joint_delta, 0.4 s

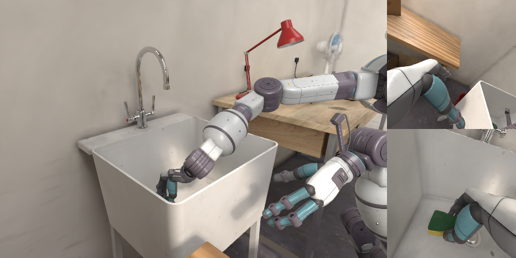R joints 122 6 -115 57 56 -72 132, 1006 -8 649, 27 12 -95, 49 -87 3, 43, tips 22 21 154, 30 84 155, 6 85 155. L joints 52 13 7 140 1 -100 86, 689 304 897, 72 -40 -56, -40 -91 13, 119, tips 21 13 152, 30 -130 154, 6 -130 154. Torso joints 266. Camera 891 826 1267, 0 -94 -35, -100 0 0

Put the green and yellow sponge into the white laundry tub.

R445459490416474540505485t499506500i500497500m500496499 L499500501500501501500500t500500500
